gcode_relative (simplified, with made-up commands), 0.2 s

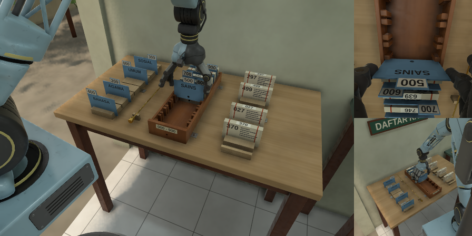R 683 -64 103, 0 1 -100, -13 99 1, 121, tips 0 -75 176, 30 100 174, 0 69 178, -30 101 174. Base. Camera -18 -456 613, 65 41 -64, 52 -85 -2

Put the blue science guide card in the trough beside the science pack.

G91 G1 X-0.4 Y0.3 Z-13.4 A0.0 B0.0 C0.0 S106.2
